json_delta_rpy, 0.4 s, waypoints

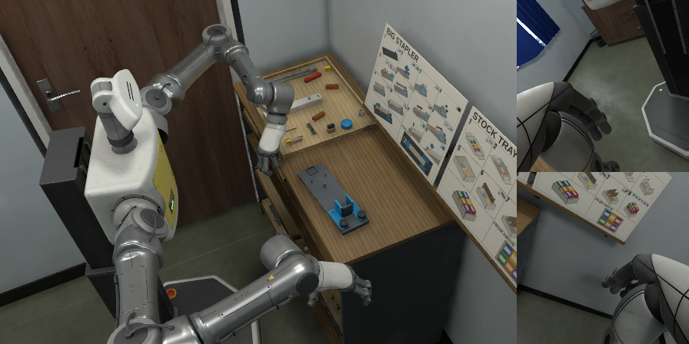R 532 -421 254, 0 0 -100, 100 -1 0, 104, tips 9 -10 133, 25 112 135, 7 113 135, -11 113 131. L 419 170 109, 1 -1 -100, 47 88 0, 35, tips 14 -25 134, 25 -76 135, 7 -76 135, -11 -43 71. Base. Camera 442 -1109 1428, -4 69 -72, 99 -9 -13

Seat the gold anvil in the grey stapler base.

{"right": {"position": {"x": 0.1, "y": -0.1, "z": 0.1}}, "left": {"position": {"x": 15.6, "y": 118.9, "z": -0.1}, "rotation": {"roll": 0.5, "pitch": 0.8, "yaw": -26.1}, "thumb": {"thumb_x": -0.2, "thumb_y": 0.7, "thumb_z": 0.1}, "middle": {"middle_x": -0.1, "middle_y": -0.4, "middle_z": 0.1}, "ring": {"ring_x": 0.0, "ring_y": -0.8, "ring_z": -0.6}}}
